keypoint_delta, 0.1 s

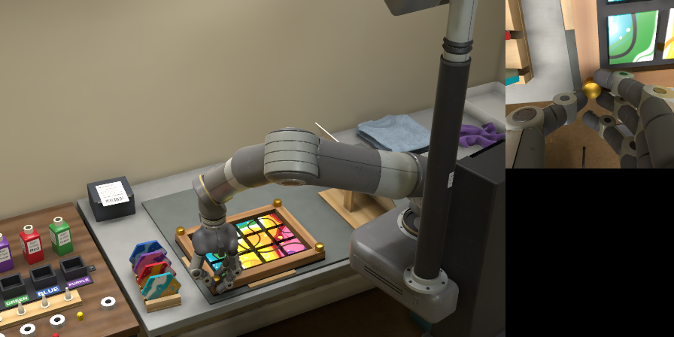R -103 1298 1568, 0 100 0, 95 0 31, 10, tips 0 -15 174, 30 13 177, 0 18 178, -30 1 174. Base. Camera 1363, 0 52 85, 100 1 0

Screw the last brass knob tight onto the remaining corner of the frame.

R500502500508500506491500495t500519491i500489496m500487495r500497499
